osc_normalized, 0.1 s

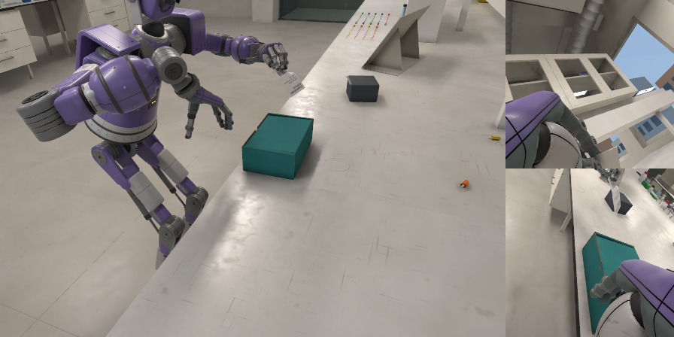R 387 -231 1039, -3 -6 -100, 47 88 -7, 96, tips 16 -12 123, 21 104 125, 4 106 126, -12 107 121. L 471 154 1102, 59 -65 -47, -31 35 -88, 0, tips 15 -42 124, 22 -53 125, 4 -52 125, -12 -47 120. Base. Camera 831 -994 1479, -31 77 -55, 93 36 -2

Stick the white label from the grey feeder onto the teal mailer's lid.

[0.000, 0.000, 0.000, 0.000, 0.000, 0.000, -1.00, 0.000, 0.000, 0.000, 0.000, 0.000, 0.000, 0.000, 0.000, 0.000, 0.000, 0.000, 0.000, 0.000, 0.000, 0.000, 0.000, 0.000, 0.000, 1.00, 0.000, 0.000, 0.000, 0.000, 0.000, 0.000, 0.000, 0.000, 0.000, 0.000, 0.000, 0.000, -0.001, 0.002, 0.000]
